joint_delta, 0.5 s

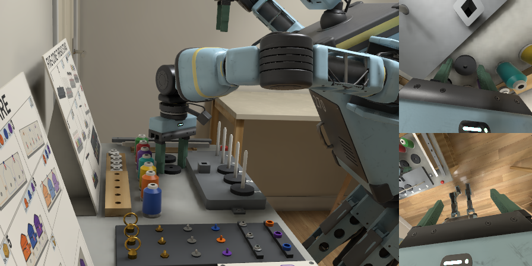R joints 160 35 -90 100 -52 105 -109, 406 -148 336, 0 0 -100, 0 -100 0, 110. L joints 130 36 -111 94 -82 75 7, 543 199 15, 0 0 -100, 75 66 0, 58. Torso joints 383. Base. Camera 573 1288 383, -8 -96 -25, -100 7 7

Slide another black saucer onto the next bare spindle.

L508501500501507505495480 B500500500
